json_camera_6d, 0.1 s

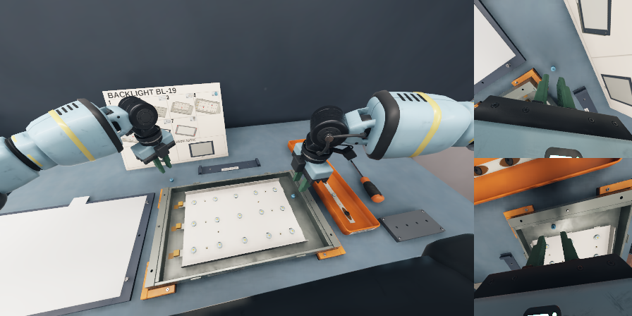R 195 78 491, 0 70 71, 18 70 -69, 30. L -252 31 553, 0 71 71, 56 -59 58, 18. Base. Head -10 45. Camera 493, 0 -71 -70
{"right": {"position": [0.195, 0.078, 0.491], "rotation": [0.984, -0.124, 0.128, 0.178, 0.703, -0.689], "gripper": 0.030}, "left": {"position": [-0.252, 0.031, 0.553], "rotation": [-0.825, -0.398, 0.401, 0.565, -0.586, 0.581], "gripper": 0.018}, "base": [0.000, 0.000, 0.000], "head": [-0.178, 0.780]}

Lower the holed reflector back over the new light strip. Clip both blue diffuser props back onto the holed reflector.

{"right": {"position": [0.195, 0.091, 0.503], "rotation": [0.984, -0.124, 0.128, 0.178, 0.703, -0.689], "gripper": 0.030}, "left": {"position": [-0.251, 0.044, 0.566], "rotation": [-0.825, -0.399, 0.401, 0.566, -0.586, 0.580], "gripper": 0.030}, "base": [0.000, 0.000, 0.000], "head": [-0.178, 0.780]}
